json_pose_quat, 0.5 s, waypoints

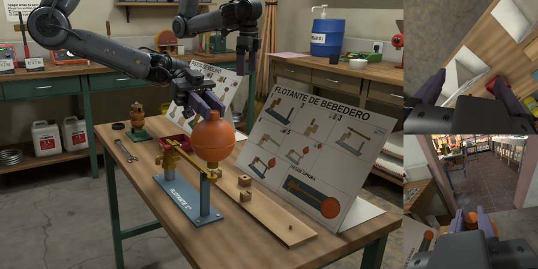R 428 -371 295, 84 -49 -25, -50 -86 1, 26. L 272 170 283, 0 0 -100, 0 -100 0, 94. Base. Camera 762 -988 510, -47 80 -36, 86 51 0
{"right": {"position": [0.428, -0.371, 0.295], "rotation": [0.163, 0.764, -0.204, 0.590], "gripper": 0.026}, "left": {"position": [0.272, 0.170, 0.283], "rotation": [0.000, 1.000, 0.000, 0.000], "gripper": 0.094}, "base": [0.000, 0.000, 0.000]}

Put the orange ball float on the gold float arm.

{"right": {"position": [0.427, -0.371, 0.290], "rotation": [0.163, 0.765, -0.204, 0.589], "gripper": 0.000}}
